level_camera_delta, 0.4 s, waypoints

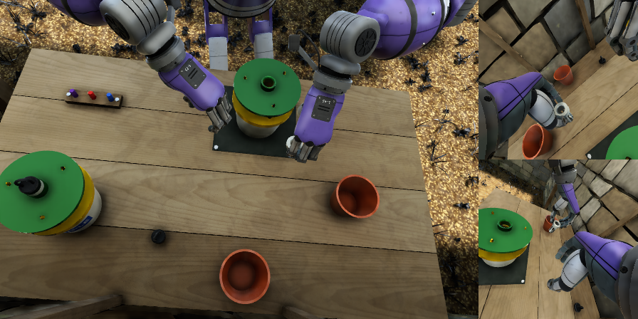R -22 513 305, 0 100 0, 86 0 -51, 48, tips 15 15 124, 21 79 125, 4 78 125, -13 79 122. L 167 535 250, 0 100 -1, 24 1 97, 28, tips 15 -23 124, 21 -67 125, 4 -65 125, -12 -60 122. Base. Camera 751, 8 93 36, 100 -9 0

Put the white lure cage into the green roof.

R500499500500500500499t500500500i500500500m500500500r500500500 L463434641501511500485t501495499i500504499m500502499r500500500 B500500500
